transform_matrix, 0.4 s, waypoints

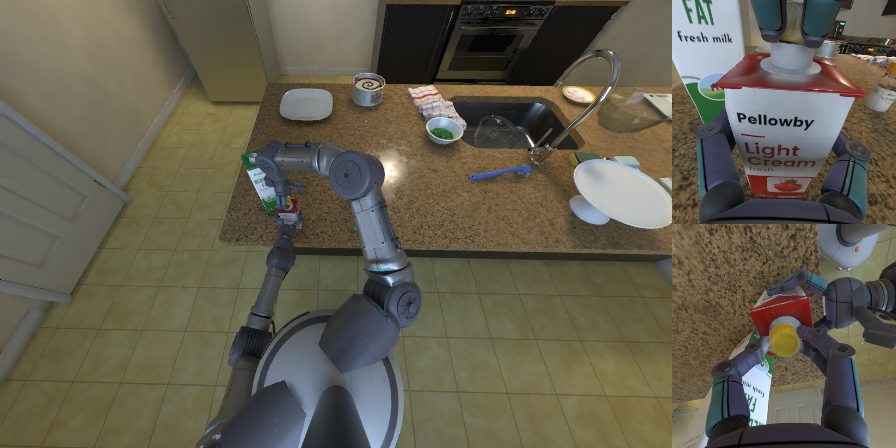R 414 -211 1054, 0 0 -100, -58 82 0, 19, tips 0 -16 95, 8 15 96, -8 15 96. L 417 -214 989, 68 -72 -11, -73 -69 0, 48, tips 0 30 96, 8 -30 96, -8 -29 96. Camera 29 -46 1604, 36 -34 -87, -69 -72 0
right matrix: -0.817 -0.577 0.003 0.414 -0.577 0.817 0.003 -0.211 -0.004 0.001 -1.000 1.054; gripper: 0.019; thumb: 0.000 -0.016 0.095; index: 0.008 0.015 0.096; middle: -0.008 0.015 0.096
left matrix: 0.073 -0.725 0.685 0.417 -0.079 -0.689 -0.721 -0.214 0.994 -0.001 -0.108 0.989; gripper: 0.048; thumb: 0.000 0.030 0.096; index: 0.008 -0.030 0.096; middle: -0.008 -0.029 0.096

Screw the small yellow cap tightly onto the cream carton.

right matrix: -0.671 -0.741 0.001 0.414 -0.741 0.671 0.002 -0.211 -0.002 0.001 -1.000 1.048; gripper: 0.004; thumb: 0.000 0.004 0.086; index: 0.008 0.000 0.091; middle: -0.008 0.000 0.090
left matrix: 0.073 -0.725 0.685 0.418 -0.079 -0.689 -0.721 -0.213 0.994 -0.001 -0.108 0.989; gripper: 0.035; thumb: 0.000 0.009 0.092; index: 0.008 -0.011 0.093; middle: -0.008 -0.011 0.093
